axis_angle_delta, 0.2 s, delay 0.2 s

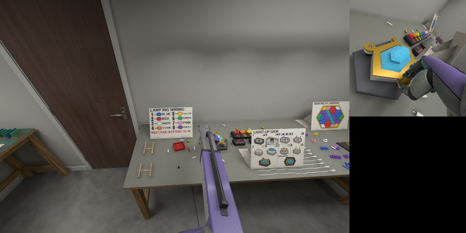R 651 -304 938, 1 0 -100, 10 -100 0, 17, tips 16 32 122, 25 63 123, 6 64 123, -8 29 65, -17 31 57. Base. Camera 43 152 1703, 80 -17 -57, -21 -98 0

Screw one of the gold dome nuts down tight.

position: 0.0 -0.1 0.0; rotation: 0.00 0.01 -1.00 51.3; gripper: 0.2; thumb: 0.0 1.2 -0.4; index: -0.2 -0.7 -0.1; middle: 0.0 -0.7 -0.3; ring: 0.0 0.0 -0.2; little: 0.0 0.0 0.1
base: 0.0 0.0 0.0
